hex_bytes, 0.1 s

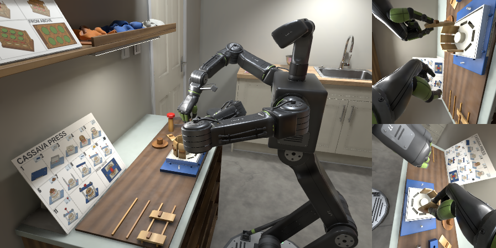R 26 509 1142, 12 99 9, -69 15 -71, 0, tips 15 37 124, 17 55 126, 7 45 63, -10 42 56, -22 42 51. L 28 513 970, -55 71 -45, 68 6 -74, 25, tips 15 -19 124, 15 -75 125, 7 -44 74, -10 -40 66, -22 -39 59. Base. Camera 699, 0 40 91, 100 0 0

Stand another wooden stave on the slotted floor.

7E87D085278175F6DBFFF80080080080080080080080080080080080080080080077484D8CD72E8756D8BD9800800800800800800800800800800800800800800800800800800
